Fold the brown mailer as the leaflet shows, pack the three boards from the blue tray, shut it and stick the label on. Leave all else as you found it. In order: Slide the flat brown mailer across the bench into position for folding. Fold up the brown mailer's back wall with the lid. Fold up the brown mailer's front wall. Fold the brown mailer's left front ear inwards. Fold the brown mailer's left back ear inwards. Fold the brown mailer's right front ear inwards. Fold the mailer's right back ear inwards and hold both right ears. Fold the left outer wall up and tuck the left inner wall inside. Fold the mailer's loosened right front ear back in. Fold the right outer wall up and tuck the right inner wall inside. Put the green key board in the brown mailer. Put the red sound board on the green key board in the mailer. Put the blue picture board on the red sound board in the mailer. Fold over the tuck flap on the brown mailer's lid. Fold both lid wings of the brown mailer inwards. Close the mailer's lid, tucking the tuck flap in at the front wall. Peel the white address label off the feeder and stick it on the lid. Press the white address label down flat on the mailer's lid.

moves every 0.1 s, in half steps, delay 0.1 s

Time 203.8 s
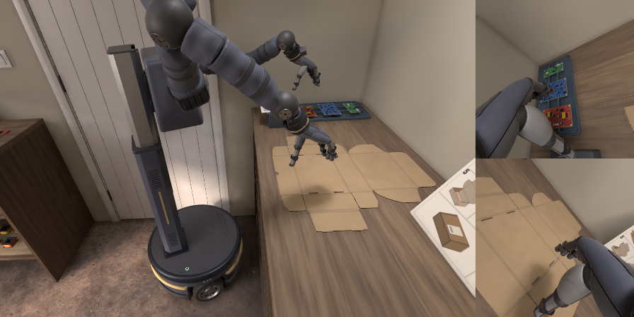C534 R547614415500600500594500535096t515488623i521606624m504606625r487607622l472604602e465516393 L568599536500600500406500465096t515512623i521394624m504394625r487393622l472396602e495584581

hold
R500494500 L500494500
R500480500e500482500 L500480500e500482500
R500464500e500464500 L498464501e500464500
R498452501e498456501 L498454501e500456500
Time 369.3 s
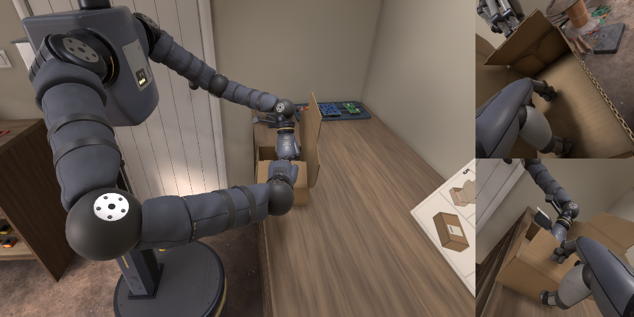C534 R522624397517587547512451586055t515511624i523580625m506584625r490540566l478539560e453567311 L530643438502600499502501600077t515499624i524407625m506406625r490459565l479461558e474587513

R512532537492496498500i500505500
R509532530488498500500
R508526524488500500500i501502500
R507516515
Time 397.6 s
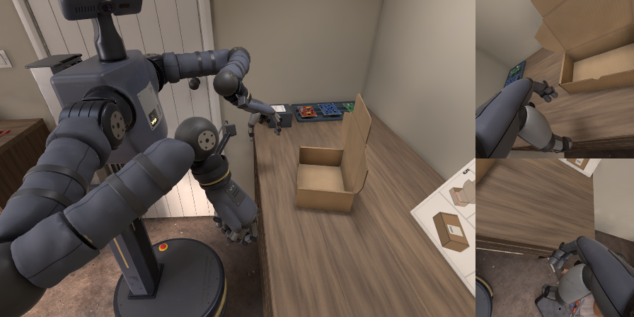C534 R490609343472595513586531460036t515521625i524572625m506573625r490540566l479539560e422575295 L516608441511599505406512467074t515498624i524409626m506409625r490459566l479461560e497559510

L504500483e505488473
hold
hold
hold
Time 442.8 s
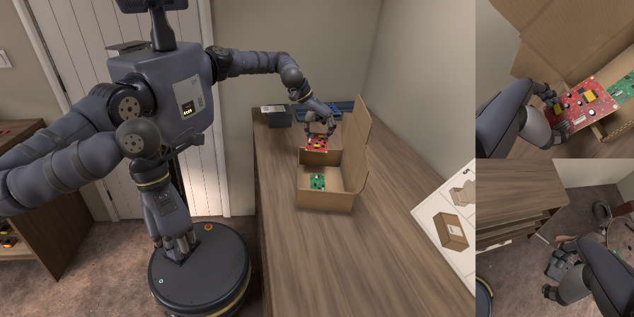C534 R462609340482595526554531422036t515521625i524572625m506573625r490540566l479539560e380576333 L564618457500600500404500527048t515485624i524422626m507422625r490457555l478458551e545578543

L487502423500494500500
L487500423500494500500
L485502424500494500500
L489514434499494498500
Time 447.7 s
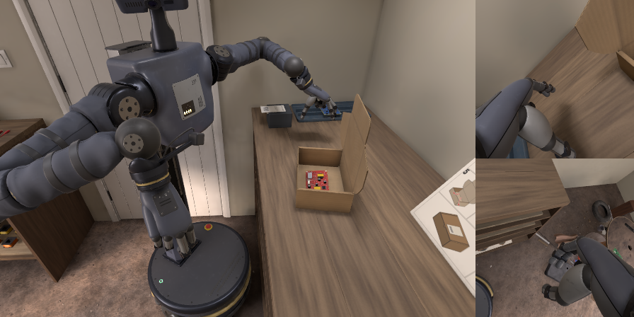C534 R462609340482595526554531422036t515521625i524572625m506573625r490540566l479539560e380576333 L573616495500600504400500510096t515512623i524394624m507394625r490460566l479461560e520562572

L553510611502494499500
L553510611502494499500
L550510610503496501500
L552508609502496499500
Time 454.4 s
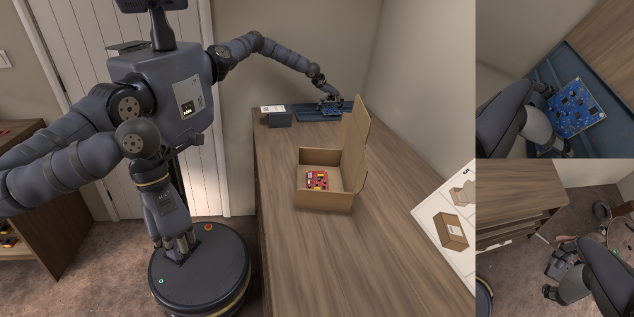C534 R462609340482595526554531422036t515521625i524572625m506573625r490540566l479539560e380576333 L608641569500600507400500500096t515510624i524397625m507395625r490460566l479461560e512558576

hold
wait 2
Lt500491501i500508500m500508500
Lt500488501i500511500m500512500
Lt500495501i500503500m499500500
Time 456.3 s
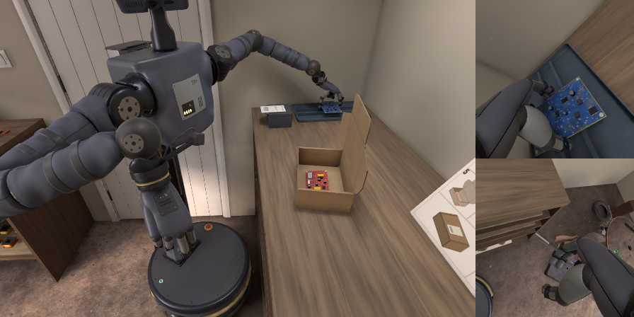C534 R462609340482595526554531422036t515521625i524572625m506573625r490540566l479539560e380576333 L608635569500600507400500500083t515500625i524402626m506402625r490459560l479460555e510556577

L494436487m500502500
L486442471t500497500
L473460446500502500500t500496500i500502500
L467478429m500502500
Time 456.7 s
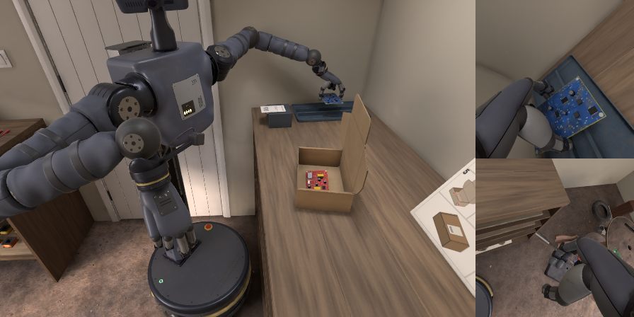C534 R462609340482595526554531422036t515521625i524572625m506573625r490540566l479539560e380576333 L606624564500600507400500500082t515500625i524403626m506403625r490459560l479460555e507553578

L463488422498504501500i500503500m500503500
L462492420e490500504
L462494420500504500500t500495500
L463494419500504500500
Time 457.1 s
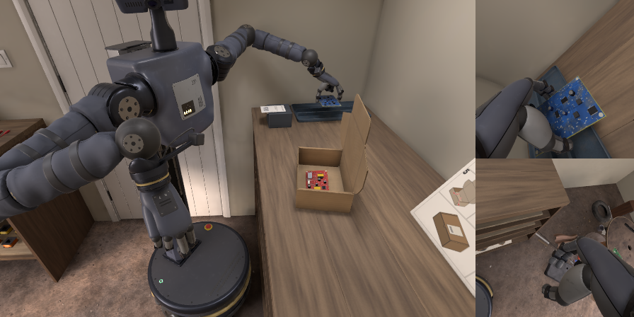C534 R462609340482595526554531422036t515521625i524572625m506573625r490540566l479539560e380576333 L596621545501600507400501503081t515500624i524404625m507403625r490459560l479460555e503551580

L462494420
L462496420498504501500
L462496420
L463494419501504502500
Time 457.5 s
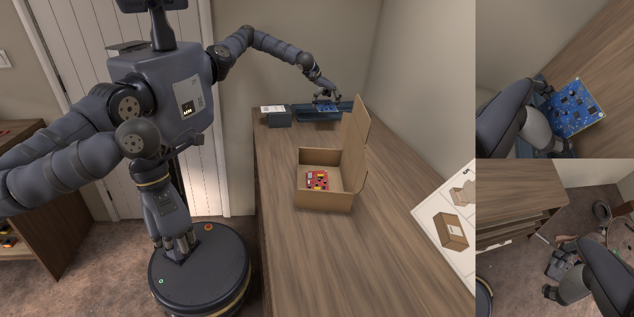C534 R462609340482595526554531422036t515521625i524572625m506573625r490540566l479539560e380576333 L589620530501600507400501505081t515500624i524404625m507403625r490459560l479460555e504551579

L463494419501504502500
L462494420498504501500
L462494420
L462494420500504500500
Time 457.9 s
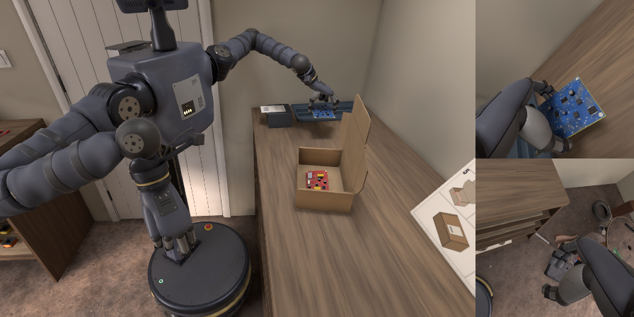C534 R462609340482595526554531422036t515521625i524572625m506573625r490540566l479539560e380576333 L580619510501600507400500507081t515500624i524404625m507403625r490459560l479460555e512556576

L462494420
L463494419500504500500
L465494418
L468496416501504502500
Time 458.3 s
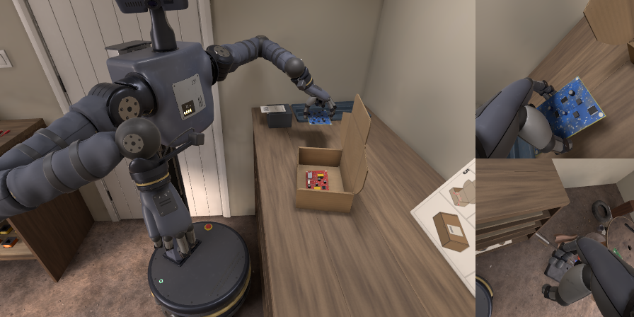C534 R462609340482595526554531422036t515521625i524572625m506573625r490540566l479539560e380576333 L572617494501600507400501510081t515500624i524404625m507403625r490459560l479460555e520562572

L471496417501504502500
L474496414500504500500e568538431
L476498413500504500500e565536423
L481498413500504500500e561536417
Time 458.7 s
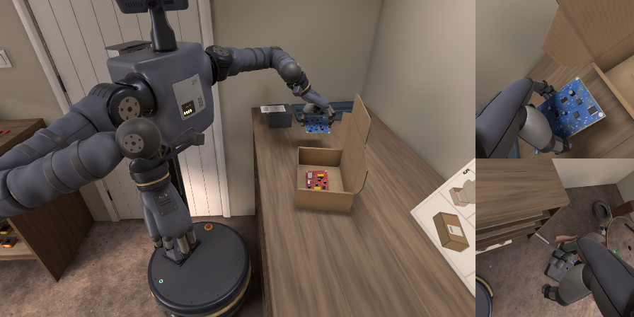C534 R462609340482595526554531422036t515521625i524572625m506573625r490540566l479539560e380576333 L566617476501600507401500513081t515500624i524404625m507403625r490459560l479460555e535572559

L485500413498504501500
L488500413500504500500
L488500413500504500500
L487500411500504500500
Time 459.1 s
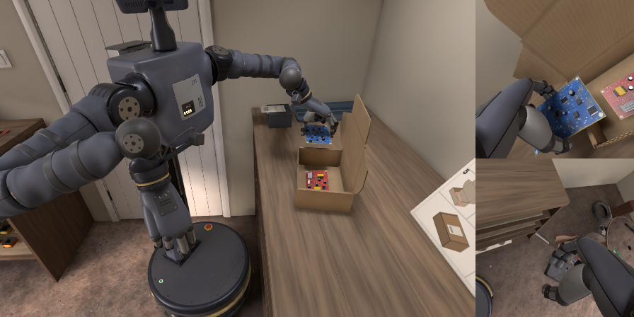C534 R462609340482595526554531422036t515521625i524572625m506573625r490540566l479539560e380576333 L563617457501600507401500515081t515500624i524404625m507403625r490459560l479460555e547579539

L487500411500504500500
L488500413
L488500413500504500500e517500407
L488506418e515484419
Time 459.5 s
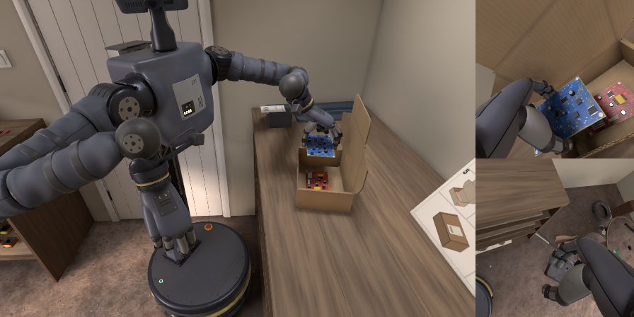C534 R462609340482595526554531422036t515521625i524572625m506573625r490540566l479539560e380576333 L560617435501600508402500518081t515500624i524404625m507403625r490459560l479460555e554584513

L488522429497504499500e507492436
L492540450e498510456
L497556476e494522483
L498564494500500500500
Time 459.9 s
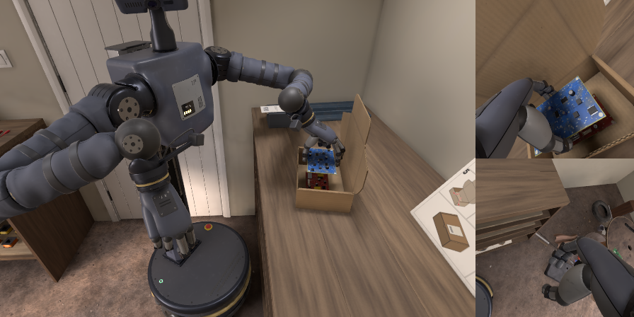C534 R462609340482595526554531422036t515521625i524572625m506573625r490540566l479539560e380576333 L558623423501600507402500520081t515500624i524404625m507403625r490459560l479460555e554583504

L500564500
L500554500
L500538500
L498528501
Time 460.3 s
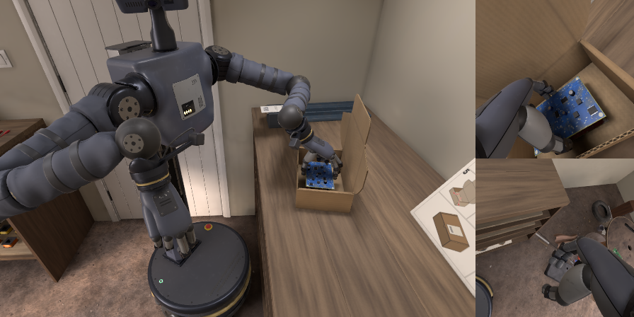C534 R462609340482595526554531422036t515521625i524572625m506573625r490540566l479539560e380576333 L558637423501600507402500520081t515500624i524404625m507403625r490459560l479460555e552590504

L499522503
L501516502
hold
hold
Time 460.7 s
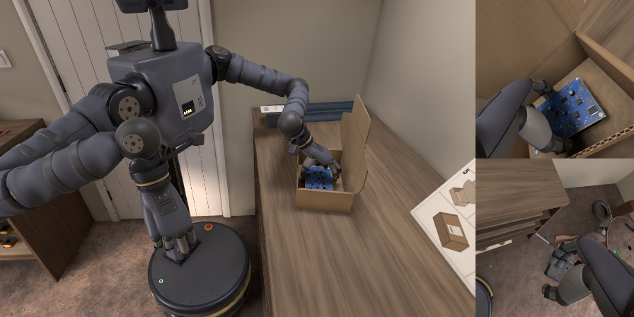C534 R462609340482595526554531422036t515521625i524572625m506573625r490540566l479539560e380576333 L558640423501600507402500520081t515500624i524404625m507403625r490459560l479460555e552592504

hold
hold
Lt500496501m500502500
L500500500t500499500i500501500m500501500
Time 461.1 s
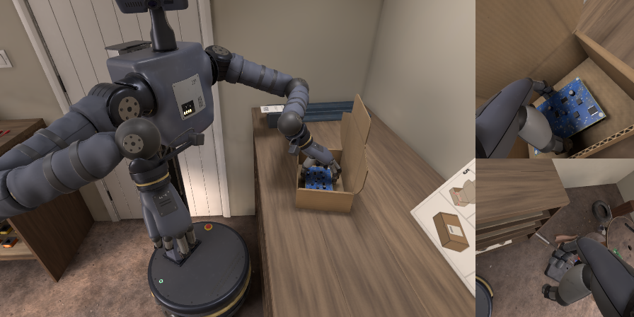C534 R462609340482595526554531422036t515521625i524572625m506573625r490540566l479539560e380576333 L558640423501600507402500520081t515500624i524404625m507403625r490459560l479460555e552592504

Lt500501500i500499500m500499500
Lt500502500i500497500m500497500
Lt500503500i500496500m500496500
Lt500504500i500496500m500495500
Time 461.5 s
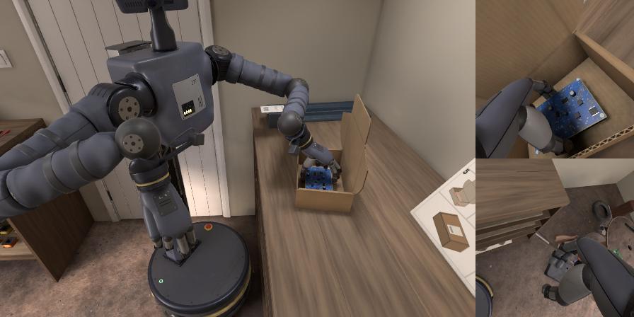C534 R462609340482595526554531422036t515521625i524572625m506573625r490540566l479539560e380576333 L558640423501600507402500520085t515502624i524401625m507401625r490459560l479460555e552592504

Lt500506500m500497500r500500502l500500502
Lm500499500r500501503l500501502
Lt500502500i500501500m500501500r500502503l500501503
Lr500501503
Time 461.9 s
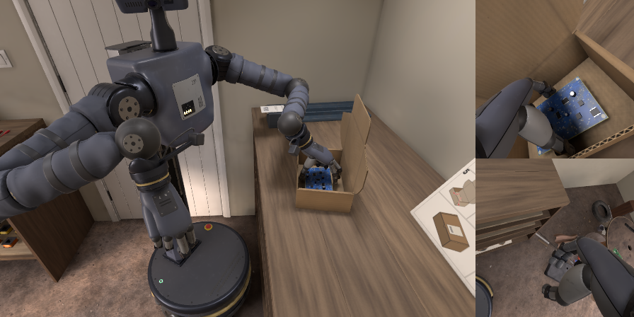C534 R462609340482595526554531422036t515521625i524572625m506573625r490540566l479539560e380576333 L558640423501600507402500520094t515508624i524399625m507398625r490461563l479461557e552592504

Ll500500502
hold
Lr500499501l500500501
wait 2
L498458501t500494500i500506500m500505500
L498416501e515460498
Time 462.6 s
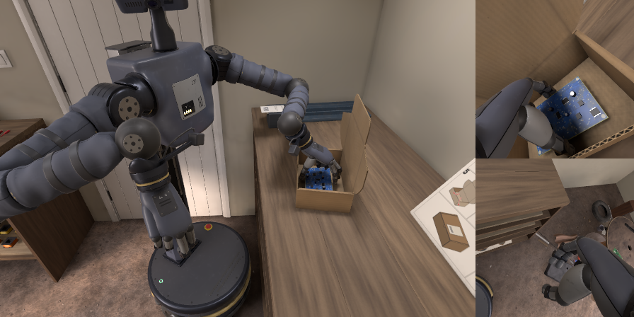C534 R462609340482595526554531422036t515521625i524572625m506573625r490540566l479539560e380576333 L558637423501600507402500520091t515506624i524401625m507400625r491460566l478461559e552591504

L499400506497500499500t500495500i500506500m500505500e517452504
L499404517492502503500t500499500i500501500m500501500e512458523
L506422551474506504500t500495501i500504501m500504501r500500499l501500499e499472593
L512440587457510506500t500498500i500501500m500503500r500500501l500500501e474486665
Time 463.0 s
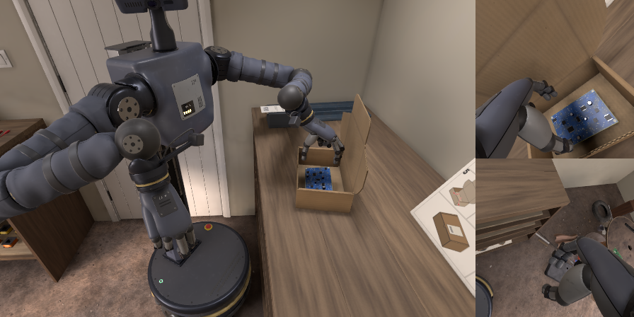C534 R462609340482595526554531422036t515521625i524572625m506573625r490540566l479539560e380576333 L558618426501600501402500521082t515502624i524406625m507404625r491460566l478461559e554583506

L513456607448510507500t500496500i500503500m500502500r499500500l501500500e439502704
L512468608446512508500t500497500m500501500r499500498l500499498e405496706
L511490588454510505500t500501500i500499500r500500501l500500501e397474671
L508512561466506502500r500500501l500500501
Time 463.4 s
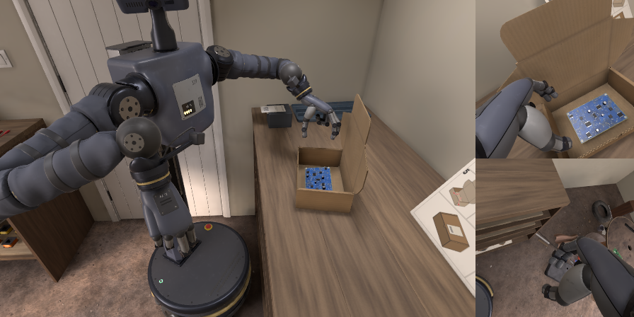C534 R463609341482595526554531422036t515521625i524572625m506573625r490540566l479539560e381577333 L561610448494592461404506528074t515497625i524409625m507407626r490460565l479461558e537580554

L504518533481504503500
hold
Lm500499500
L502500499500500500500
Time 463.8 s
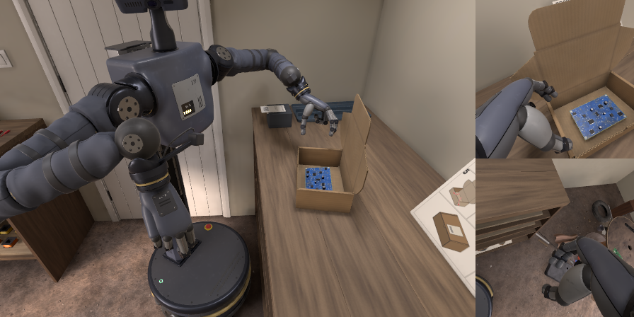C534 R462609340482595526554531422036t515521625i524572625m506573625r490540566l479539560e380577333 L561612452492588454405507530077t515499625i524407625m507407626r490460566l479461560e530575562

L500500500
L499500498 B500500501
R503500501 L498500497 B500500503
R506500501500498500500 L500500496500502500500 B500500506
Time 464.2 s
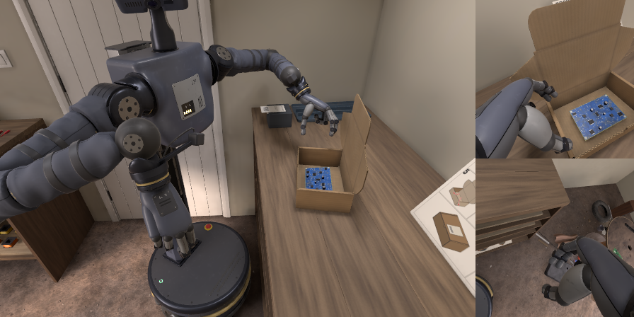C534 R463609341482595526554531422036t515521625i524572625m506573625r490540566l479539560e381576333 L561612452492588454405507529077t515499625i524407625m507406626r490460566l479461560e530575562

R508498502 L500500493 B500500509
R509498504500498500500 L501500490500502500500 B500500511
R509500504e508486495 L500500488500502500500 B500500512
R508500502500498500500e510518496 L498500482500504500500 B500500514
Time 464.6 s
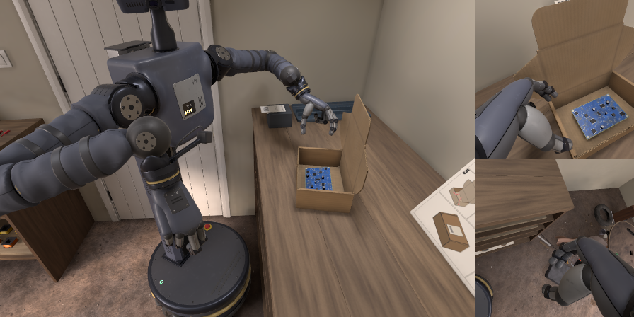C534 R468609342481595525557531424036t515521625i524572625m506573625r490540566l479539560e386571331 L561612454493588453404507528077t515499625i524407625m507406626r490460566l479461560e529577564

R508500502e515538498 L498500478500506500500 B500500517
R508500502500498500500e521542499 L498500475500506500500 B500500519
R509500504e521534499 L499500472500506500500 B500500520
R507500503500498500500e514528500 L500500469500506500500 B500500521
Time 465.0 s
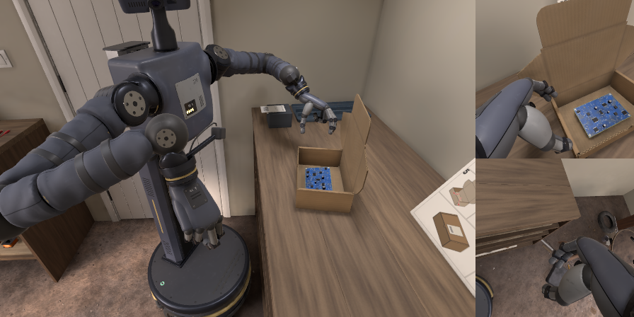C534 R477609345479595523563531429036t515521625i524572625m506573625r490540566l479539560e397579328 L561612456493588453404507527077t515499625i524407625m507406626r490460566l479461560e527581565

R504500502e511522502 L498500466500506500500 B500500522
R503500501e508518502 L498500463500508500500 B500500522
R503500501e507510500 L497500462500508500500 B500500523
R503500501e507508500 L497500462500508500500 B500500523
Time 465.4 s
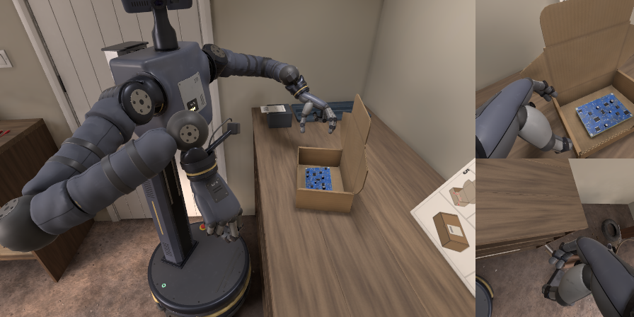C534 R485609348478595522567531433036t515521625i524572625m506573625r490540566l479539560e406582327 L562612457494588454404507526077t515499625i524407625m507406626r490460566l479461560e525584565

Re506508501 L499500461500510500500 B500500523
R501500502 L498500459500510500500 B500500523
L498498459499508498500 B500500523
R498500501 L496498460499508498500 B500500521
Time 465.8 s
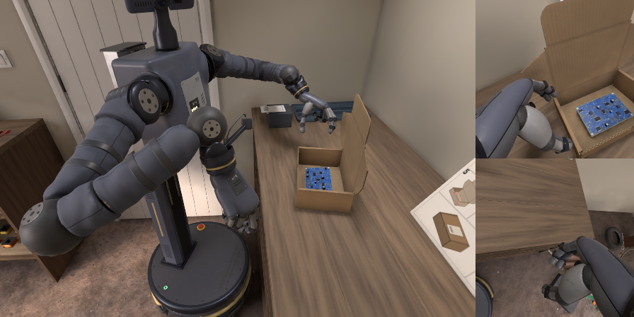C534 R493609352476595520572531438036t515521625i524572625m506573625r490540566l479539560e417584326 L562612457494588453404507526077t515499625i524407625m507406626r490460566l479461560e523588564

R497500499 L497500462500508500500 B500500520
R496500498 L499500461500508500500 B500500519
R496500498 L498500463500508500500 B500500518
R495498496 L499500468500508500500 B500500515
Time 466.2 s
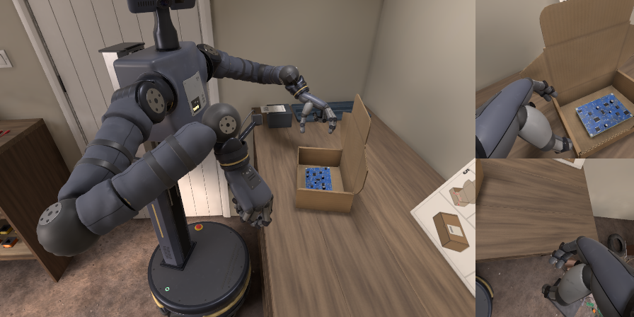C534 R500609356475595519576531443036t515521625i524572625m506573625r490540566l479539560e426583325 L562612456494588454404507527077t515499625i524407625m507406626r490460566l479461560e522592562

R492498495500502500500 L498500471500508500500 B500500513
R492500495e487484499 L498498471500506500500 B500500511
R493500497500502500500e486480497 L498498475500504500500 B500500509
R492500495e487478499 L497500481500504500500 B500500507
